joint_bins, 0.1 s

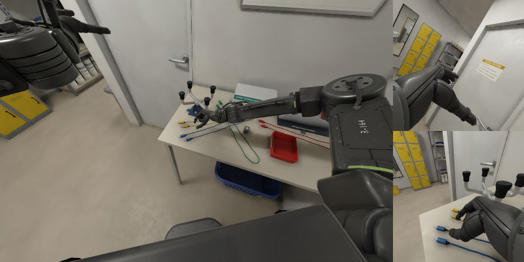R joints 97 45 -129 101 28 -4 119, 549 -92 99, -10 66 -74, 99 15 1, 14, tips 12 21 105, 13 58 105, 5 37 63, -8 34 56, -17 33 50. L joints 120 55 -101 125 23 -76 161, 579 176 493, 86 -48 -18, -51 -83 -23, 81, tips 13 10 103, 18 -89 104, 3 -89 105, -11 -90 102, -24 -88 86. Torso joints 775. Base. Head -10 51. Camera 129 -13 579, 62 -11 -78, -18 -98 0

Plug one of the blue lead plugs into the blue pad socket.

126 126 128 126 128 128 127 42 128 128 128 128 128 128 128 128 128 128 128 128 128 128 128 128 128 128 128 128 128 128 255 128 128 128 128 128 128 128 128 128 128 128 128 128 128 128 128 128 128 128 128 128
